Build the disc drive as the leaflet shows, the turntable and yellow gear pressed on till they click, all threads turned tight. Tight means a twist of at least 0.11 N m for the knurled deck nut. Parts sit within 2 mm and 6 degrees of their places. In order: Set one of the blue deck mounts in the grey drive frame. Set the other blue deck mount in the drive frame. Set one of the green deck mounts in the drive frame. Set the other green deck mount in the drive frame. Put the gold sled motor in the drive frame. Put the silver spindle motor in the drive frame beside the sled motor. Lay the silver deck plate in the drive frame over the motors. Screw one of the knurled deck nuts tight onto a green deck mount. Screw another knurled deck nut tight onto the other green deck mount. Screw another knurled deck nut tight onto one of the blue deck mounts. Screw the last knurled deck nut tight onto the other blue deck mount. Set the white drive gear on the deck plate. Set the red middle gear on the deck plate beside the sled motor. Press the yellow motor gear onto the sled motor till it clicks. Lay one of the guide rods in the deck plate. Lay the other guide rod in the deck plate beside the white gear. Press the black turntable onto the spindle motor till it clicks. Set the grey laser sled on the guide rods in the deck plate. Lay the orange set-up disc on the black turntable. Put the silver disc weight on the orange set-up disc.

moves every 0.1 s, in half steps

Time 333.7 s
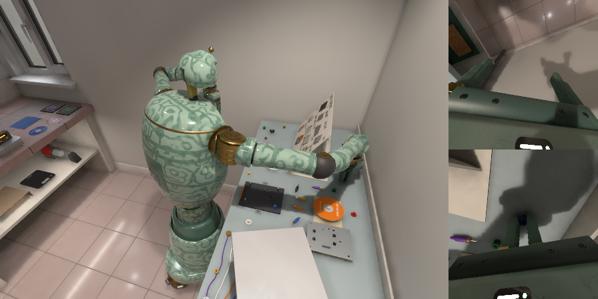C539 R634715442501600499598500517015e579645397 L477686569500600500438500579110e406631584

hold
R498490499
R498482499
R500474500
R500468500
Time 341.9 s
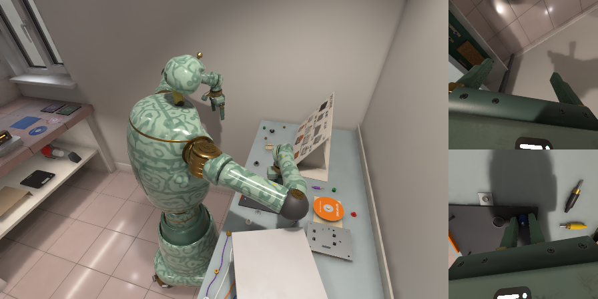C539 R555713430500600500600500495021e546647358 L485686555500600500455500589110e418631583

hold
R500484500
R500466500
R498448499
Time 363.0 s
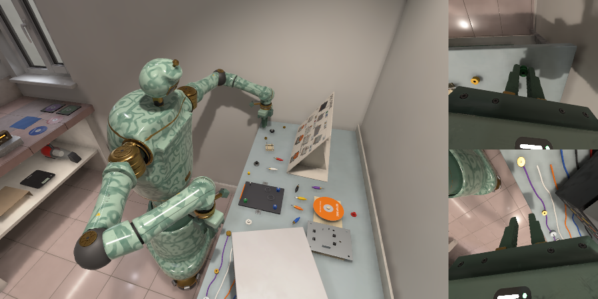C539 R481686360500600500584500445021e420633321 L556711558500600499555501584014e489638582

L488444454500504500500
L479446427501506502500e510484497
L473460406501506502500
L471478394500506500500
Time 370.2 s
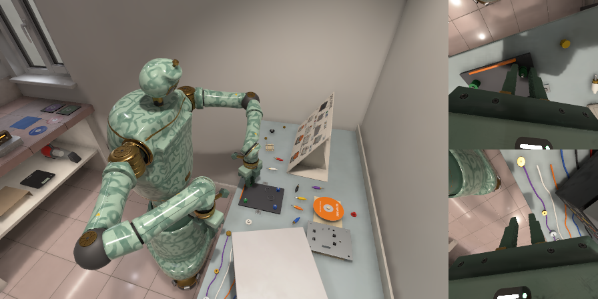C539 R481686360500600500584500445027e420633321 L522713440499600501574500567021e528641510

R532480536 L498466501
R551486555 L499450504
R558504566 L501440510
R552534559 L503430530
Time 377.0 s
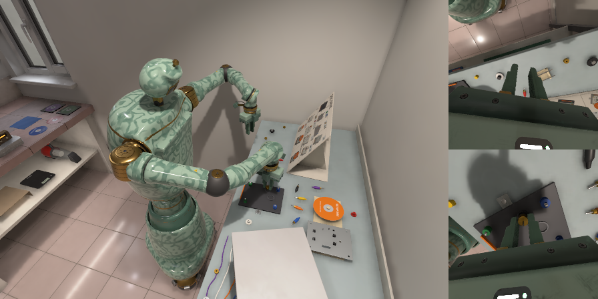C539 R543711431500600500584500445018e489647383 L528686507500600500574500567021e500629574

R500510500
R500506500
R498504501
R497504499
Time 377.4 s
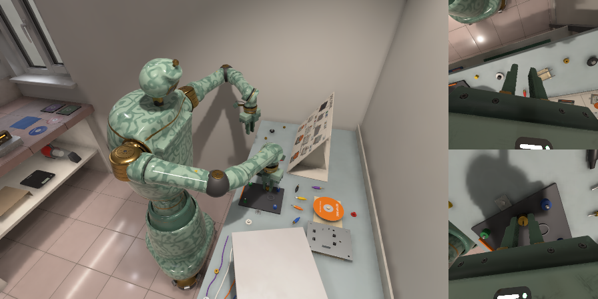C539 R543713431500600500584500445018e489648383 L528686507500600500574500567021e500629574

R497504499
R500502500
hold
hold
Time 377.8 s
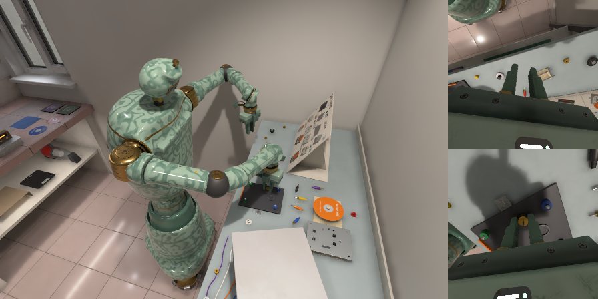C539 R543713431500600500584500445018e489649383 L528686507500600500574500567021e500629574

R498502501500500500510
R498502501500500500507
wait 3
R500498500
hold
hold
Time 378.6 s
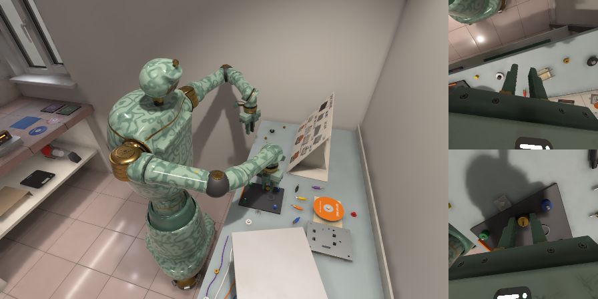C539 R543714431500600500584500445025e489649384 L528686507500600500574500567021e500629574

hold
R498474501
R497448499500502500500
R494428494500512500500e500466481
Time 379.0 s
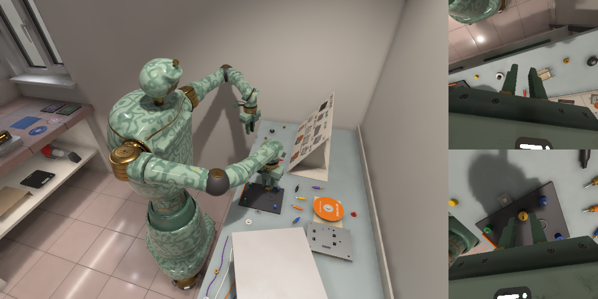C539 R543707431500600500583500444025e489646382 L528686507500600500574500567021e500629574

R483424486500522500500e497466470
R465424467500530500500e487466445
R447432450500536500515
R432448435498538501500
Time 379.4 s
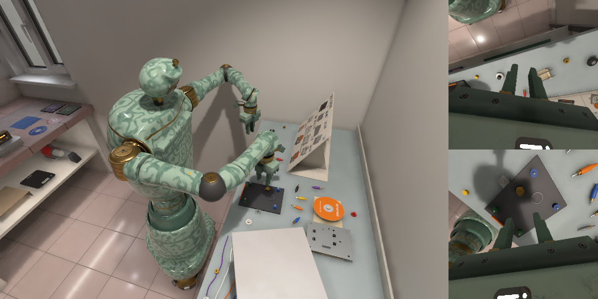C539 R535692423501600500568499427040e486639371 L528686507500600500574500567021e500629574

R425466427499538503500
R422482424501538502500
R421490422501538502500
R419496422499538503500
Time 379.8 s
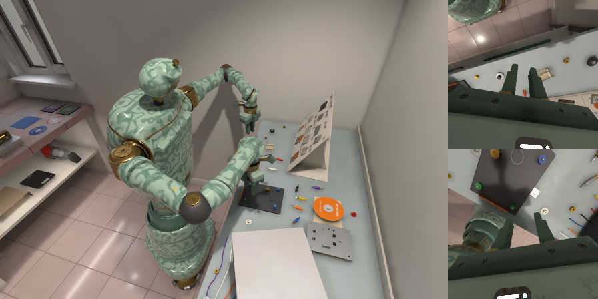C539 R519688407501600500545499411040e476638352 L528686507500600500574500567021e500629574

R421500422499540503500
R424502419499540503500e422516426
R427502414501538502500
R431502413501538502500
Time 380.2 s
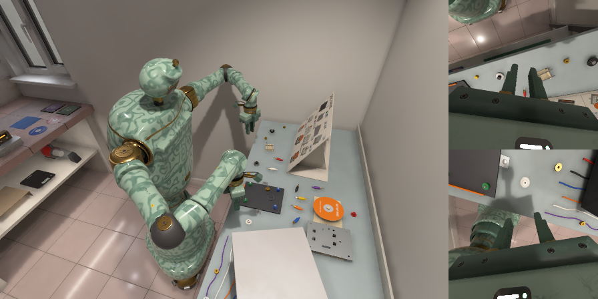C539 R503688390501600500518500402040e459641336 L528686507500600500574500567021e500629574

R434500409499538503500
R442500407499538503500
R447500403501538502500
R452502400500538500500
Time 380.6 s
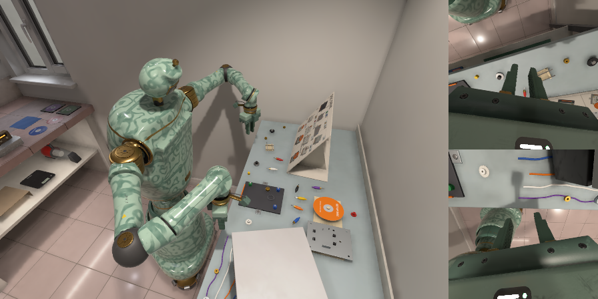C539 R491688370500600500490500400040e438640325 L528686507500600500574500567021e500629574

R456500399498538501500
R464498398498538501500
R470500396500538500500
R474504395500538500500
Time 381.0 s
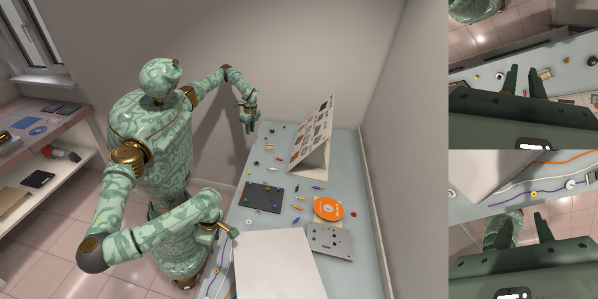C539 R484688348500600500463500407040e418639321 L528686507500600500574500567021e500629574

R476508394498538501500
R478516396498538501500
R477526400500538500500
R480540414500534500500
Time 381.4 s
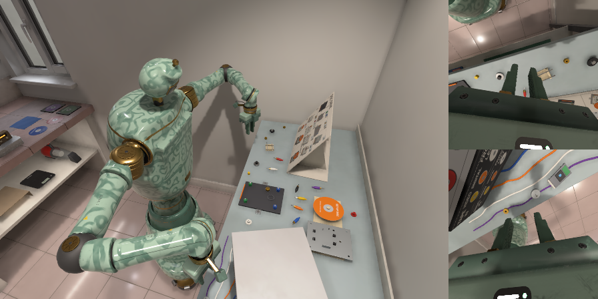C539 R479692326500600500439500421040e407637321 L528686507500600500574500567021e500629574

R486552433498532501500
R491554459498526501500
R496550480498520501500
R498530494
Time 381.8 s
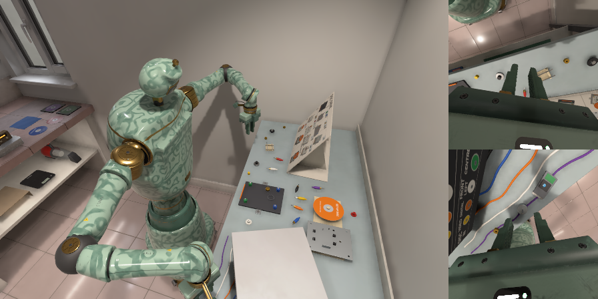C539 R477703318499600500426499433040e406639321 L528686507500600500574500567021e500629574

R500510500
R501500502499500498500
hold
R500498500
R500502500
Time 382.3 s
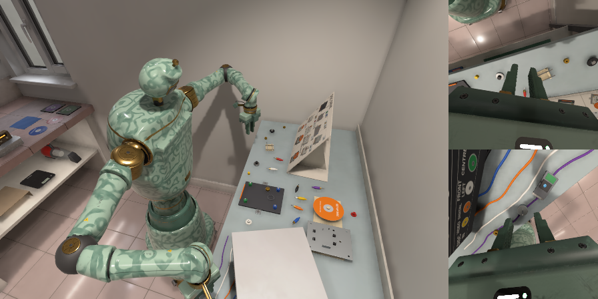C539 R478704318500600500426500433040e405639321 L528686507500600500574500567021e500629574

R501516502
R501532502
R500540500
R500540500
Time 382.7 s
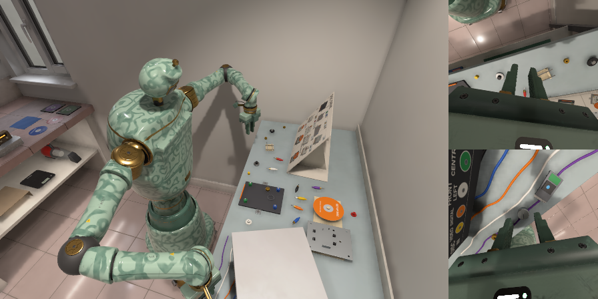C539 R478709318500600500426500433040e406641321 L528686507500600500574500567021e500629574

R500534500
R500526500
R498516501
hold
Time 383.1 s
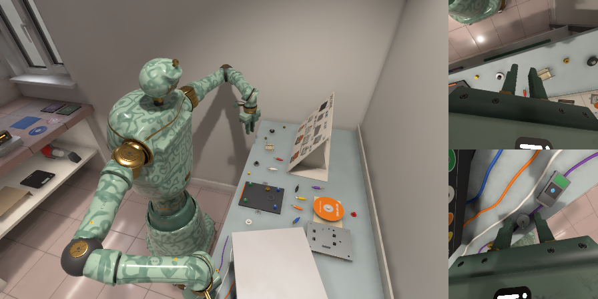C539 R478716318500600500426500433040e407642321 L528686507500600500574500567021e500629574

hold
R500498500500500500477
hold
hold
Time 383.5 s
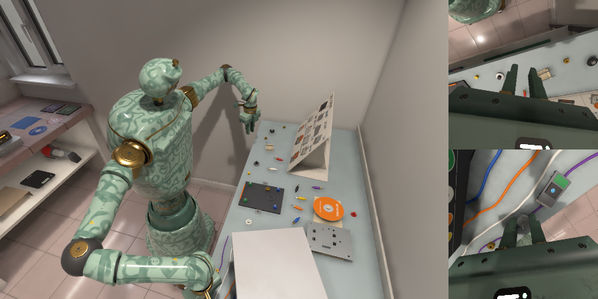C539 R478716318500600500426500433023e407642321 L528686507500600500574500567021e500629574

hold
hold
R499498503500500500492
hold
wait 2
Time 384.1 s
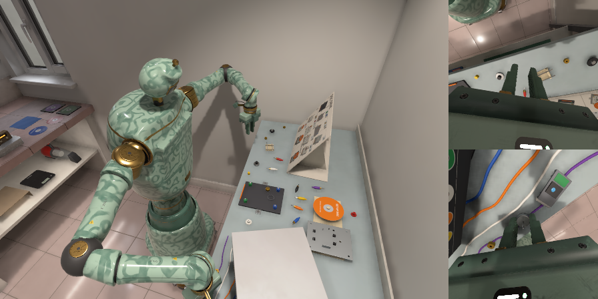C539 R478715318500600500426500433023e407642321 L528686507500600500574500567021e500629574

R500488500 L500470500
R500476500 L500438500
R500460500 L498414501
R498448501 L498402501
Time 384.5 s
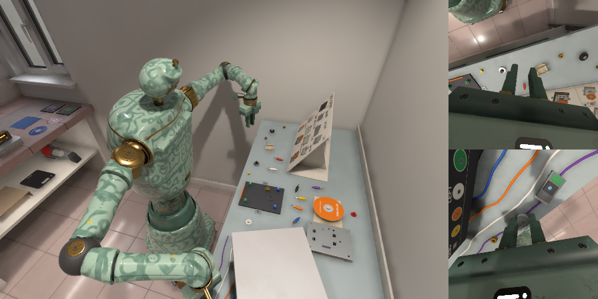C539 R478709318500600500426500433023e407641321 L528673507500600500574500567021e500626574

R499426503 L497396499
R500410508501498502500 L497396499
R505410530501480502500 L500402500
R510424551500462500500 L500414500
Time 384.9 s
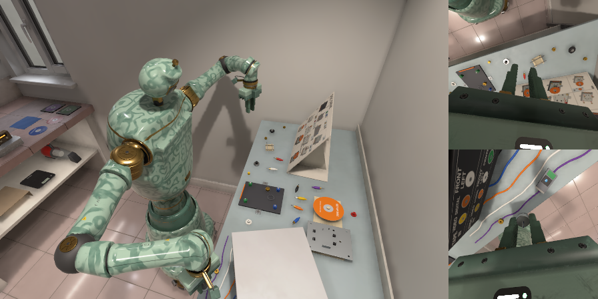C539 R479692322500600499433499426023e406638321 L528651507500600500574500567021e500617572

R513452569500448500500 L500432500e486442490
R514476579500442500500 L497448499e468420491
R514492586501438502500 L498466501e467434496
R516498591503434501500 Le483470499
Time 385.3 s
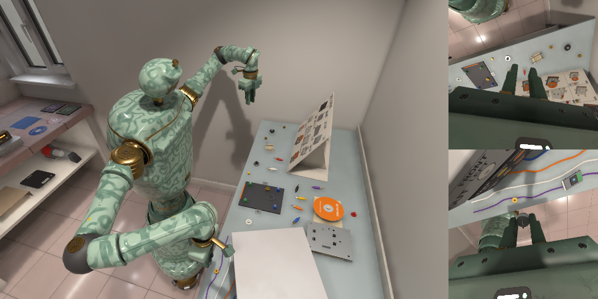C539 R482687339500600499470499405023e411638321 L527642507500600500574500567021e495603570

R517502595502434499500 L501498502
R518506593502434499500e549502502
R515524581500444500500
R513544567500460500500
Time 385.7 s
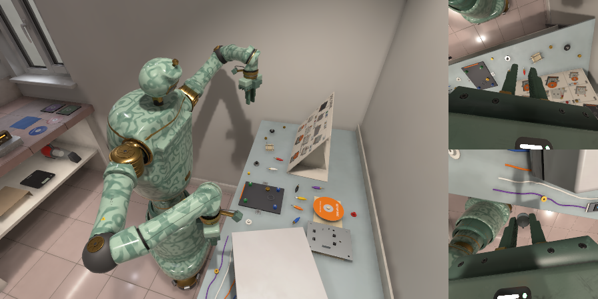C539 R485691358500600499514499401023e422639321 L528642507500600500574500567021e495602570

R507554544502478499500
R502552520502492499500
R500534506
hold
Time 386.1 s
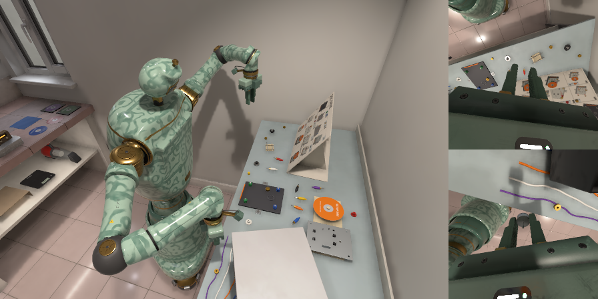C539 R486700362500600500520500402023e426643322 L528642507500600500574500567021e495603570

R500500500
hold
hold
B501501506
B504502518
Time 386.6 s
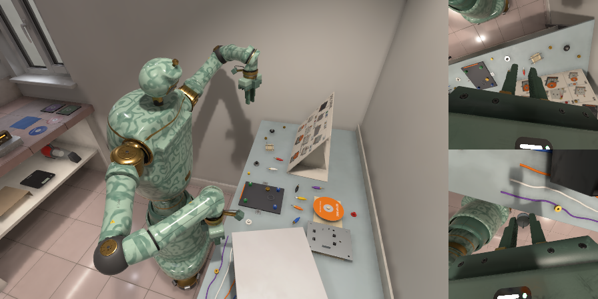C539 R488700363500600500521500402023e426644322 L527642508500600501574500568021e494603570

B508503532
B511505546
B514507557
B516508566
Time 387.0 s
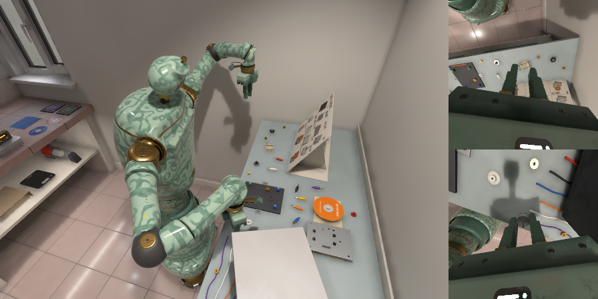C539 R507700376500600500535500406023e449644326 L525642526500600500563500578021e485603581

B517508572
B517508575
B517509573
R498498500 B517508569
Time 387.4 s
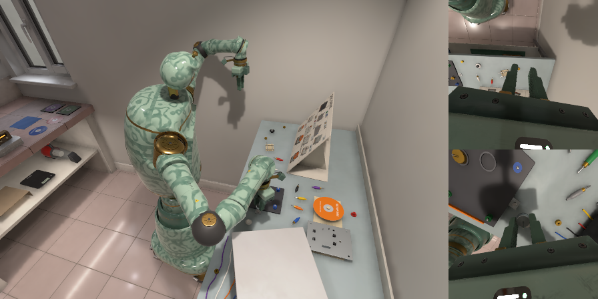C539 R531700400500600500554500416023e485644339 L517642550500600500545500589021e466603595

B515507562
B512506552
B509505539
B506503525
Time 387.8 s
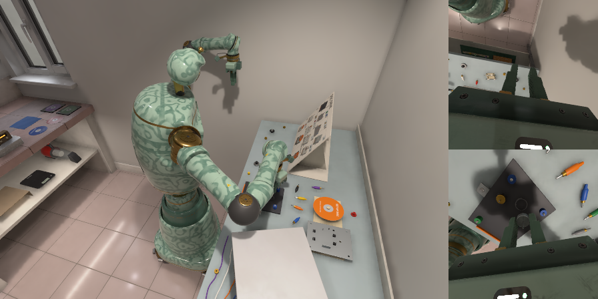C539 R544699419500600499566499425023e510644353 L509642565500600500532500595021e450603603

B503501511
hold
hold
hold
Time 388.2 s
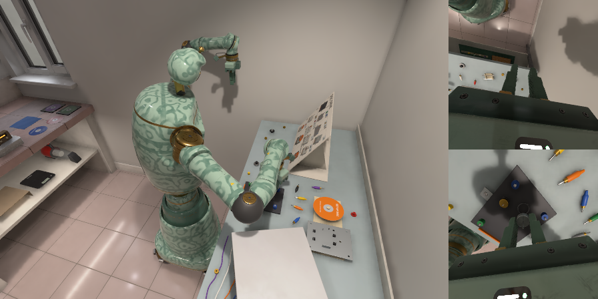C539 R545700420500600500566500425023e513644355 L508642566500600500531500595021e449603604

hold
hold
hold
R498512498
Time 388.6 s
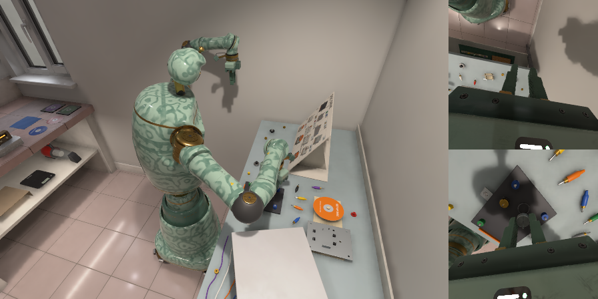C539 R545700420500600500566500425023e513644355 L508642566500600500531500595021e449603604

R498526498
R498530498
R498524498500498500500
R497514497
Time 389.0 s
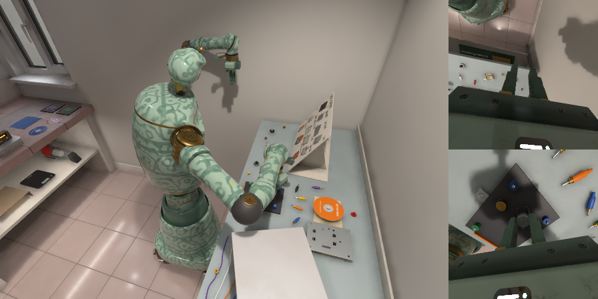C539 R545706419500600500567500426023e512646355 L508642566500600500531500595021e449603604

hold
hold
hold
R502506500
R502512502
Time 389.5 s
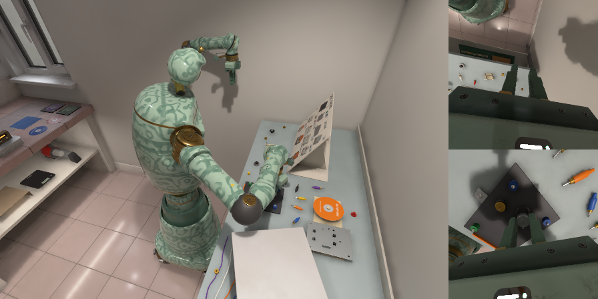C539 R545707419500600500567500426023e512646355 L508642566500600500531500595021e449602604

R500516502
R498516500
R500518500502500498500
R500516500
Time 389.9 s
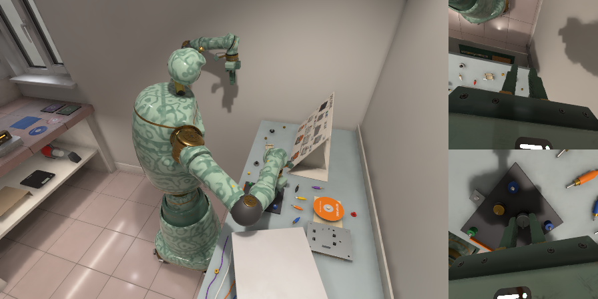C539 R545711420500600500567500426023e512647355 L508642566500600500531500595021e449603604

R500512500
R500510500
R500508500
hold
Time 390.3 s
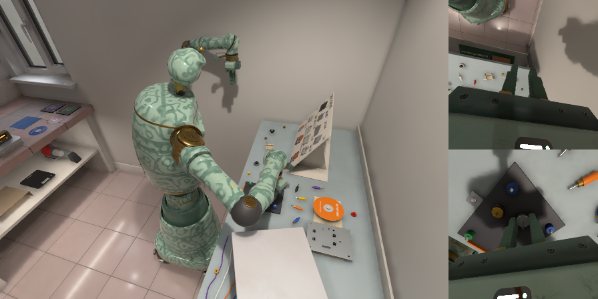C539 R545713420501600501567500426023e512648355 L508642566500600500531500595021e449603604

R498504500
R498504500
R500504500
hold
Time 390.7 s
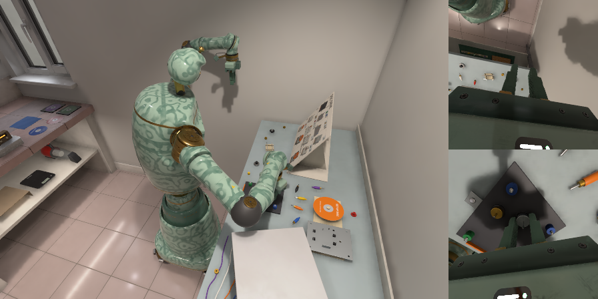C539 R545713420501600500567500426023e512649355 L508642566500600500531500595021e449603604

hold
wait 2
R500500500500500500510
R500500500500500500507
hold
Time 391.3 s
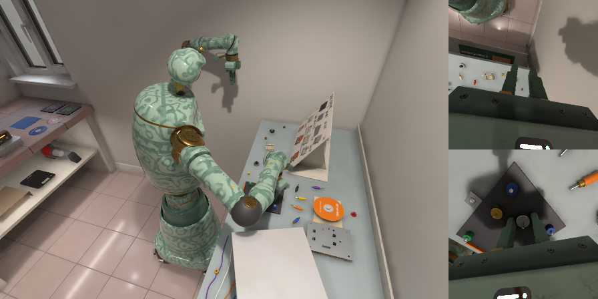C539 R545714420501600500567500426030e512649355 L508642566500600500531500595021e449603604

hold
R498498500
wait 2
R500474500
R501448496500502500500
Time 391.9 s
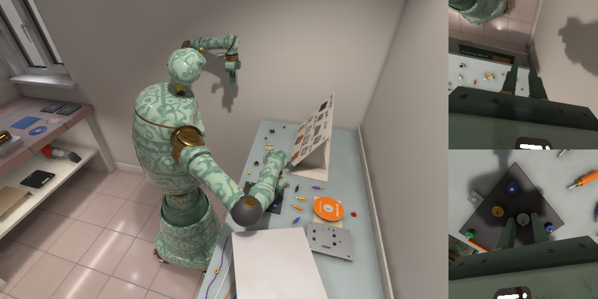C539 R545710420501600501567500426030e512648355 L509642566500600500531500595021e449603604

R511438480500512500500
R523446462500522500500
R540464439500532500500
R550482423500538502489
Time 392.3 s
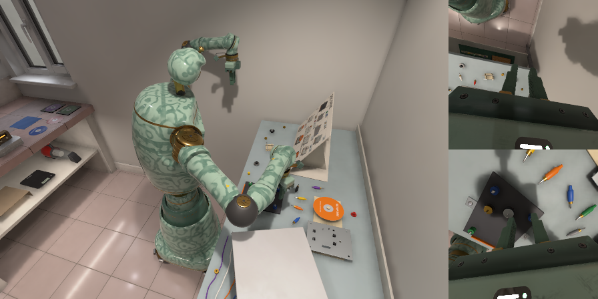C539 R552700410501600501552500415030e509643352 L508642566500600500531500595021e449602604

R554492414500540502500
R554496414498540500500
R556498414498540500500
R556498414498540500500
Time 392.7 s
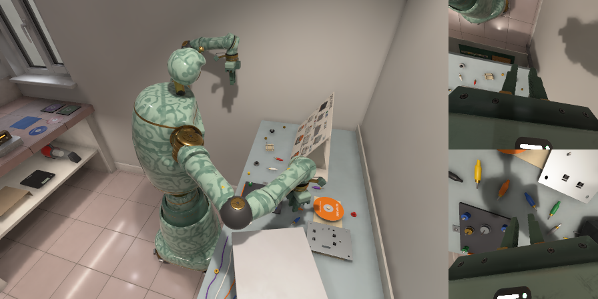C539 R563700391500600500525500403019e505641349 L508642566500600500531500595021e449603604

R556500414498540498500
R556500414498542498500
R556502414498542500500
R556502416498540500500
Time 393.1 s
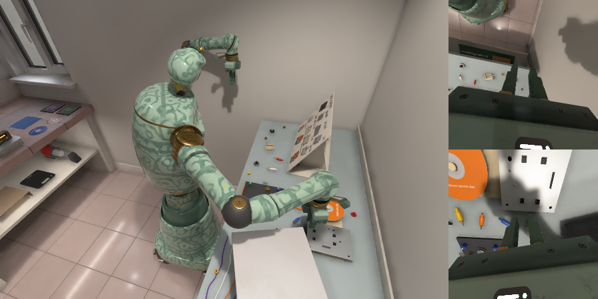C539 R575700373499600500494500400019e506642350 L508642566500600500531500595021e449603604

R550504423498536500500
R544508432498532498500
R537514447498526498500
R527518461498520500500
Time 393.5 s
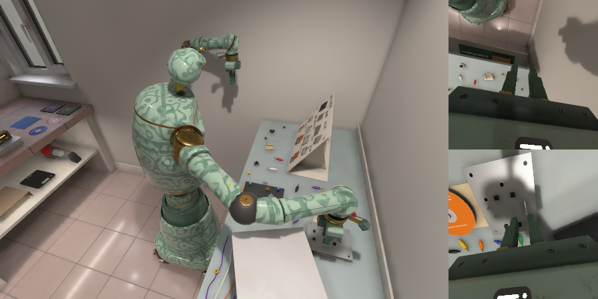C539 R584702360499600500473500404019e511643354 L508642566500600500531500595021e449603604

R515514481498512500500
hold
hold
hold
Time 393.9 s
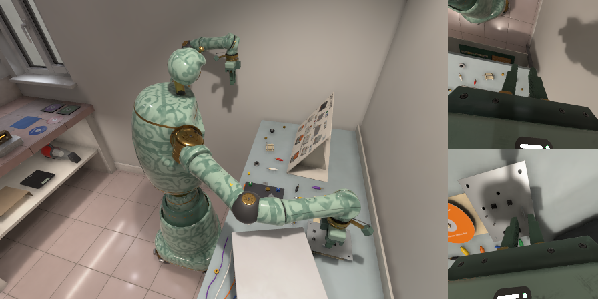C539 R585704358500600499469499405019e513644355 L508642566500600500531500595021e449603604

R500518500
R500536500502498498500
R498538500
R498528500
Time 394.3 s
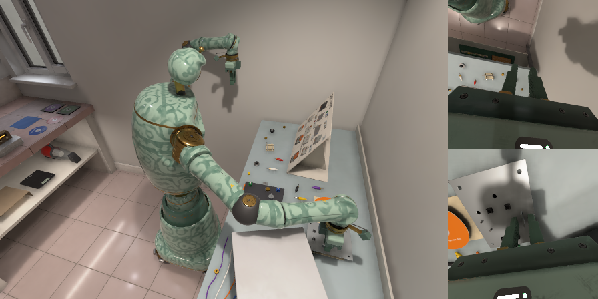C539 R585710358500600500470500405019e513646355 L509642566500600500531500595021e449603604

R500516502
hold
hold
R498498500500500500481
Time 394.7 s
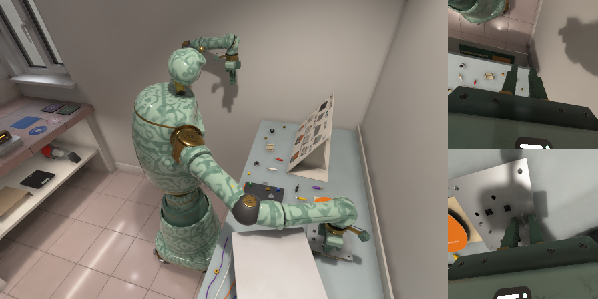C539 R585712358500600500470500405016e513647356 L508642566500600500531500595021e449603604

hold
hold
hold
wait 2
R500482500 L498500500500474500500
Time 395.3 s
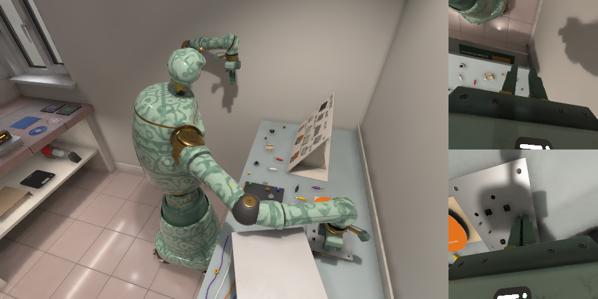C539 R585711358500600500470500405002e513647356 L508642566500600500529500596021e449603604

R497464503 L498500500500448500500e502502500
R489452514500494500500 L498498500500438500500
R479450530500486500500 L500498502498438500500e500504502
R461458555500480500500 L500498502498436498500
